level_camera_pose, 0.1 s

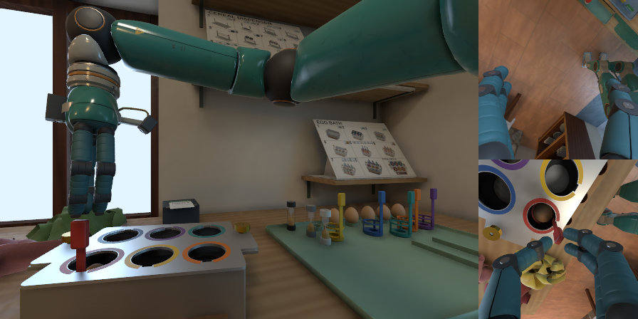R -196 55 257, 3 99 -14, 67 -12 -73, 15, tips 0 -16 145, 12 15 146, -12 16 147. L -429 -12 -330, 0 100 0, 70 0 72, 126, tips 0 75 145, 12 -74 147, -12 -74 147. Base. Head -46 0. Camera 230, 0 0 100, 100 0 0
R451514314503599486567488427015t500500500i500500500m500500500 L393497168500600500570500572126t500500500i500500500m500500500 B500500500 E500500

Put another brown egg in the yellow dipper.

Rm500500499 B498497500
